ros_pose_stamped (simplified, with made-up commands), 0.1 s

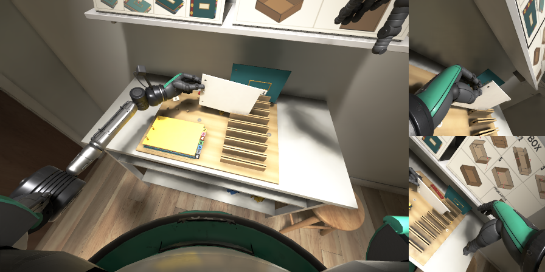R 413 -268 412, 0 0 -100, 100 0 0, 96, tips 15 -12 123, 21 106 124, 4 106 125, -13 107 122, -28 104 102. L 557 23 180, -13 -99 -7, -99 13 0, 0, tips 15 -41 124, 24 -52 126, 6 -53 125, -10 -40 59, -21 -40 54. Base. Head 1 52. Camera 103 2 525, 55 1 -83, 2 -100 0
right_pose: {position: {x: 0.4128, y: -0.2683, z: 0.4125}, orientation: {x: -0.707, y: -0.707, z: 0.001, w: 0.001}}
right_gripper: {position: 0.0960}
right_thumb: {thumb_x: 0.0150, thumb_y: -0.0120, thumb_z: 0.1231}
right_index: {index_x: 0.0211, index_y: 0.1056, index_z: 0.1242}
right_middle: {middle_x: 0.0040, middle_y: 0.1063, middle_z: 0.1253}
right_ring: {ring_x: -0.0125, ring_y: 0.1067, ring_z: 0.1216}
right_little: {little_x: -0.0281, little_y: 0.1044, little_z: 0.1022}
left_pose: {position: {x: 0.5570, y: 0.0234, z: 0.1797}, orientation: {x: 0.481, y: -0.550, z: 0.450, w: 0.512}}
left_gripper: {position: 0.0000}
left_thumb: {thumb_x: 0.0148, thumb_y: -0.0410, thumb_z: 0.1235}
left_index: {index_x: 0.0237, index_y: -0.0523, index_z: 0.1255}
left_middle: {middle_x: 0.0061, middle_y: -0.0527, middle_z: 0.1247}
left_ring: {ring_x: -0.0096, ring_y: -0.0403, ring_z: 0.0593}
left_little: {little_x: -0.0211, little_y: -0.0396, little_z: 0.0538}
base: {forward: 0.0000, left: 0.0000, turn_left: 0.000}
head: {pan: 0.024, tilt: 0.915}

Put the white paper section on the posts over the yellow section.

right_pose: {position: {x: 0.4126, y: -0.2684, z: 0.4125}, orientation: {x: -0.707, y: -0.707, z: 0.001, w: 0.001}}
left_pose: {position: {x: 0.5689, y: 0.0757, z: 0.1794}, orientation: {x: 0.481, y: -0.550, z: 0.450, w: 0.513}}
left_thumb: {thumb_x: 0.0230, thumb_y: -0.0871, thumb_z: 0.0904}
left_index: {index_x: 0.0160, index_y: -0.0255, index_z: 0.1103}
left_middle: {middle_x: 0.0039, middle_y: -0.0292, middle_z: 0.1083}
left_ring: {ring_x: -0.0096, ring_y: -0.0414, ring_z: 0.0572}
left_little: {little_x: -0.0208, little_y: -0.0399, little_z: 0.0524}
base: {forward: -0.0001, left: 0.0000, turn_left: 0.000}
head: {pan: 0.025, tilt: 0.914}
